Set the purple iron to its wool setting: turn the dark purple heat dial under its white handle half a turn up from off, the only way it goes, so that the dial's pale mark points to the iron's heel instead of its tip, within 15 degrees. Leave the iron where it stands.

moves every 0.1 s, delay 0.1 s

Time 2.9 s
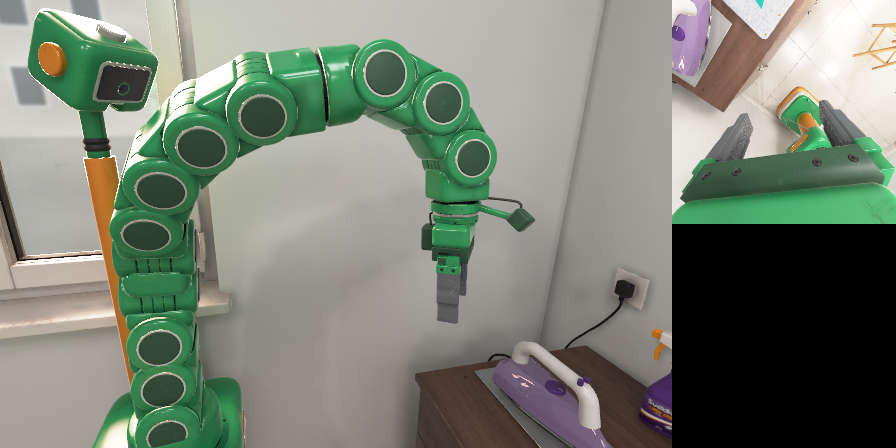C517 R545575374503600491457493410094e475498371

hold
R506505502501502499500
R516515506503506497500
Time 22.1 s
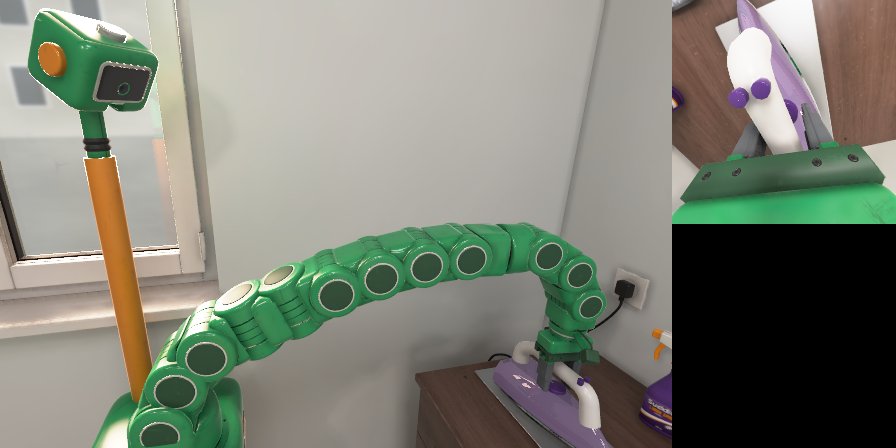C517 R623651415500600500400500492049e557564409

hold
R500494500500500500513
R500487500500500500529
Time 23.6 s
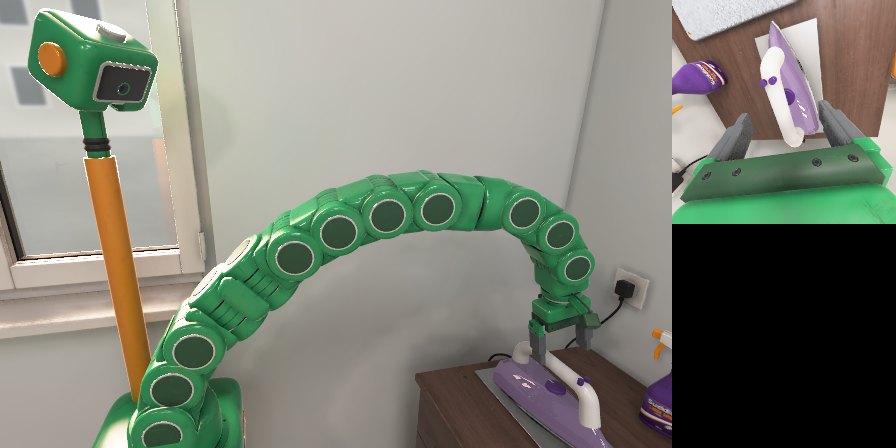C517 R618624409523597505404524484092e537537401

R475495474502495490500
R471498470502496490500
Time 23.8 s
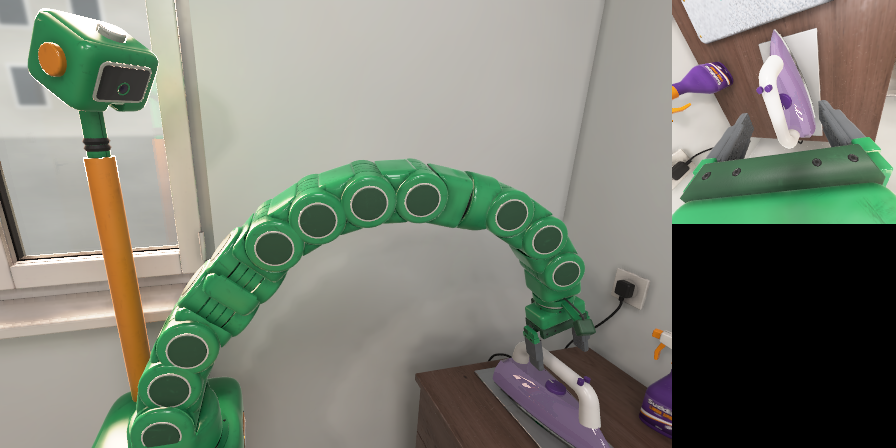C517 R613623404531595507407532481092e529532395

R469500468502496490500
R474500475501497493500
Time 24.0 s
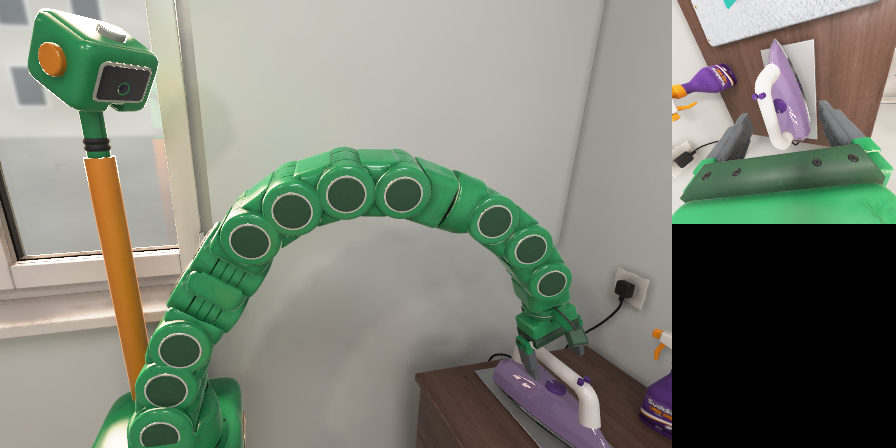C517 R607623398538592510411540479092e521528387

R483501483501498496500
R491500491
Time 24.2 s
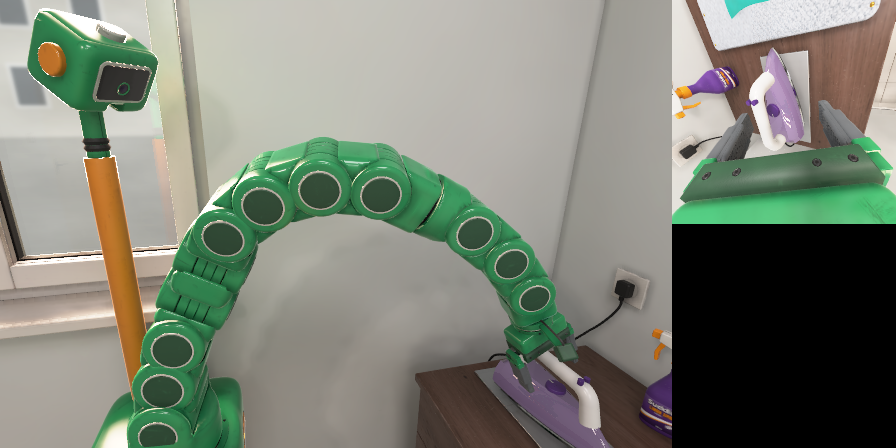C517 R601623393544589512414546477092e514526380

hold
hold
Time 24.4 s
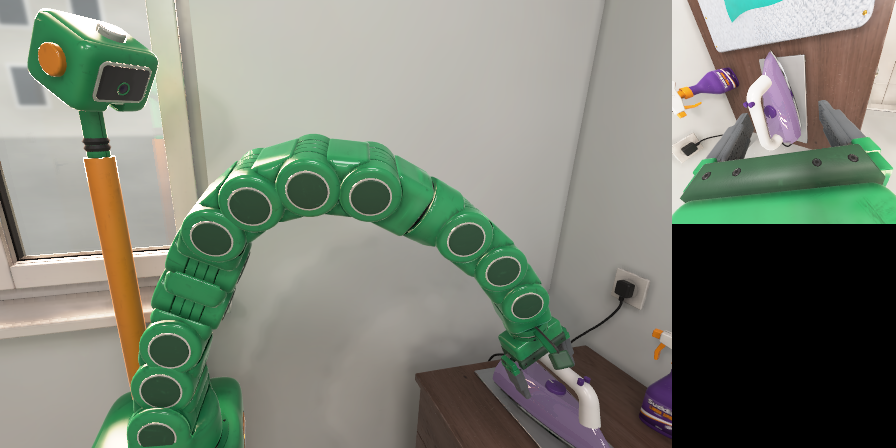C517 R598623390546588513415548476092e511525376

hold
hold
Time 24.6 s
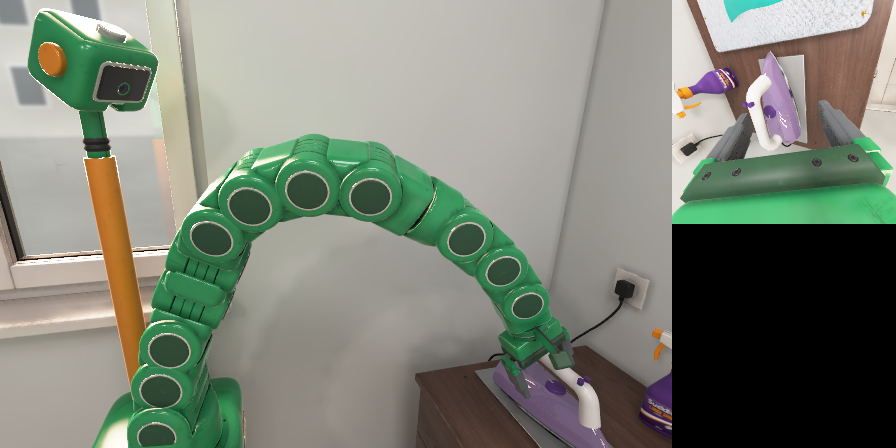C517 R598623390545588513415547476092e511525376

R500500500
hold
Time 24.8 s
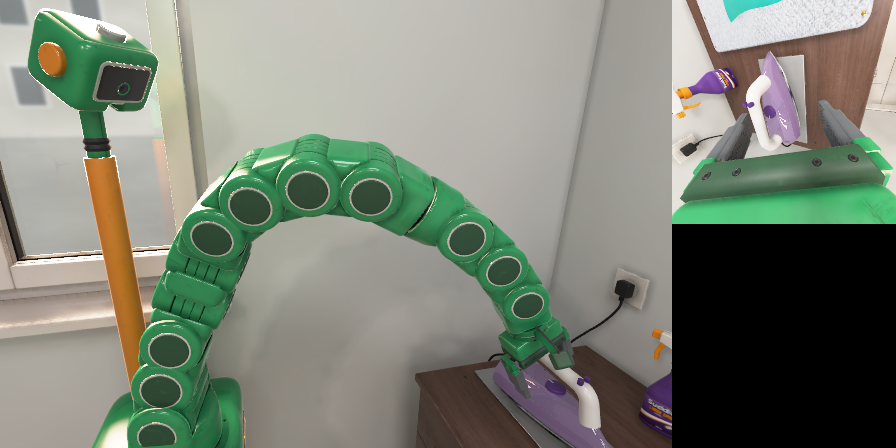C517 R598623390545588513415547476092e511525377

hold
hold
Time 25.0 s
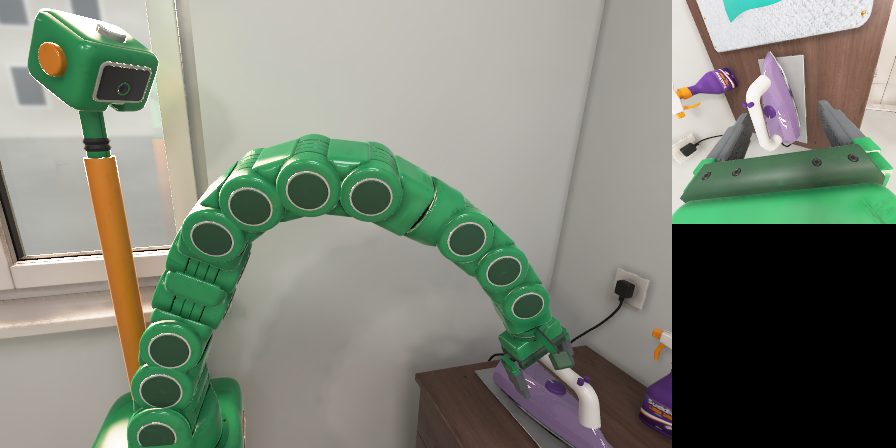C517 R598623390545588513415547476092e511525377

hold
hold
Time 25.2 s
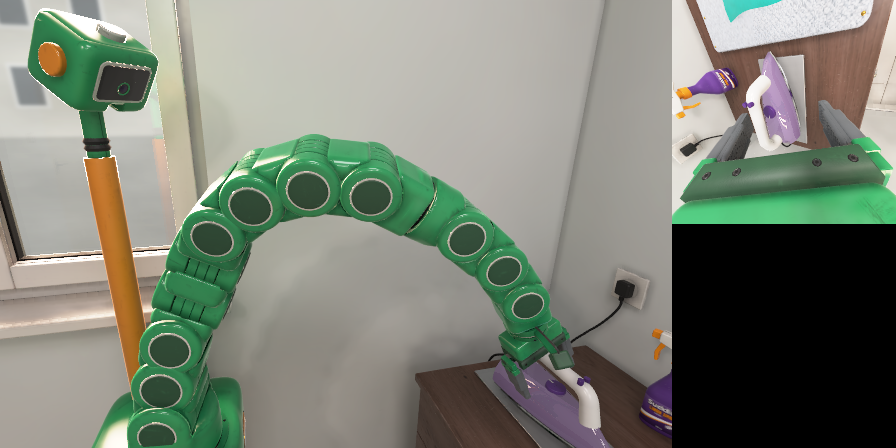C517 R598623390545588513415547476092e511525377

hold
